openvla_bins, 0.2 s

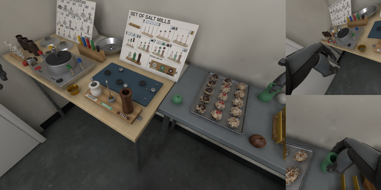R 618 -38 631, -8 57 82, 75 -50 43, 43, tips 17 15 124, 26 75 125, 6 74 125, -13 40 65. L -452 -44 423, -2 66 76, 47 67 -57, 10, tips 16 -28 123, 25 -65 125, 6 -43 74, -13 -40 67. Base. Head 0 49. Camera 1394, 0 -66 -75

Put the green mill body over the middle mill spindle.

128 122 120 128 128 128 73 128 130 128 128 126 128 128 127 128 128 128 127 128 128 128 128 128 128 27 128 128 128 128 128 128 128 128 128 128 128 128 128 128 128 128 128
